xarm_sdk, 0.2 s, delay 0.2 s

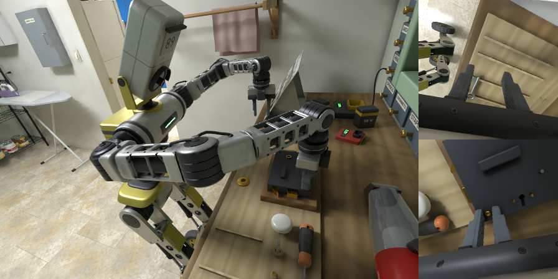R 553 -76 82, 0 0 -100, 21 98 0, 15. L 384 314 111, 0 0 -100, 100 10 0, 45. Base. Camera 491 -573 539, -33 79 -52, 94 31 -14
right.set_servo_cartesian([552.9, -75.7, 82.3, -179.9, -0.1, 167.6])
right.set_gripper_position(113)
left.set_servo_cartesian([384.3, 314.2, 111.1, 179.9, 0.1, 95.5])
left.set_gripper_position(347)
base.move(0.0, 0.0, 0.0)

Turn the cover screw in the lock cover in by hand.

right.set_servo_cartesian([552.9, -76.3, 81.9, -179.9, -0.2, 220.7])
left.set_servo_cartesian([384.3, 314.2, 111.2, 179.9, 0.1, 95.5])
